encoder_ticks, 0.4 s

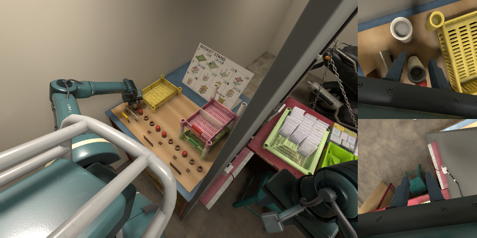R joints 132 41 -93 104 -52 106 -113, 359 -162 471, 0 0 -100, 0 100 0, 32. L joints 42 88 -71 84 -110 54 76, 365 642 66, 14 30 -94, 93 -36 2, 44. Torso joints 467. Base. Camera 140 -69 897, 37 44 -82, 81 -59 5
3549,2518,991,3229,1451,3252,763,32,2528,3049,1244,3005,799,2660,2911,44,467,0,0,2048

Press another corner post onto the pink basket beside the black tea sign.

3548,2517,991,3228,1451,3252,763,32,2525,3052,1243,3005,802,2656,2909,0,467,0,0,2048
